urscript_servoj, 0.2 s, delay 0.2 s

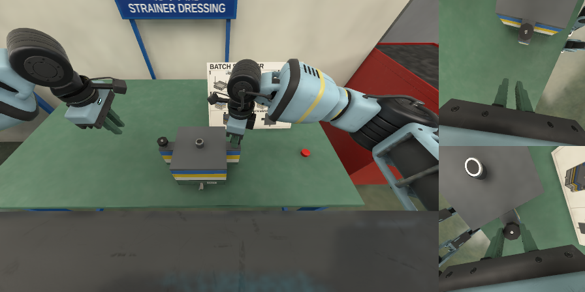R joints 99 22 -80 100 -98 98 3, 456 -56 180, 0 0 -100, 96 -27 0, 33. L joints 101 62 -70 118 85 -97 -36, 452 303 245, 15 -1 -99, -99 -1 -15, 16. Torso joints 462. Base. Head 0 54. Camera 151 0 569, 58 0 -81, 0 -100 0
servoj([1.7324, 0.3771, -1.3879, 1.7527, -1.7169, 1.7117, 0.0546]) # right
rq_move(179) # right
servoj([1.7591, 1.0848, -1.2248, 2.0512, 1.4845, -1.6941, -0.6252]) # left
rq_move(218) # left
set_torso([0.462])
set_base([0.000, 0.000, 0.0000])
set_head([-0.0014, 0.9505])

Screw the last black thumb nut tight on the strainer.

servoj([1.7226, 0.3750, -1.3761, 1.7525, -1.7252, 1.7218, 0.2997]) # right
rq_move(195) # right
set_head([-0.0029, 0.9500])
